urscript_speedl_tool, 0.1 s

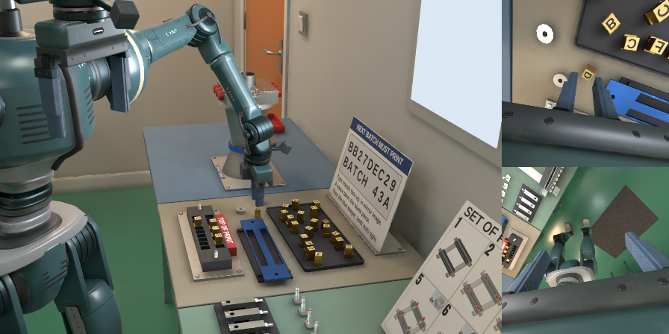R -202 229 736, 0 100 0, -46 0 -89, 110. L 21 688 1462, 0 99 17, 30 16 -94, 23. Base. Camera 749, 0 38 93, 100 0 0

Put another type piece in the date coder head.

speedl(in_tool([0.000, 0.000, 0.000, 0.00, 0.00, 0.00]), a=5) # right
rq_move(0) # right
speedl(in_tool([0.012, -0.009, 0.020, -0.44, -0.10, 0.72]), a=5) # left
rq_move(201) # left
set_base([0.000, 0.000, 0.00])
